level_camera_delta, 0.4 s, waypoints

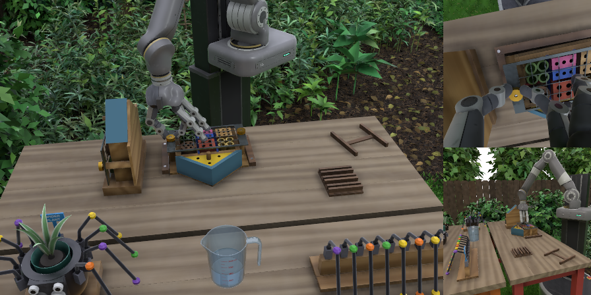R -184 759 1221, 6 100 -1, 99 -6 -13, 13, tips 0 -21 174, 30 107 170, 0 15 176, -30 107 170. Base. Camera 863, -2 56 83, 100 4 0

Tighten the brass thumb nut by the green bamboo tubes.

R499499497499528501487t500527487i500493504m500461476r500491505 B500500500
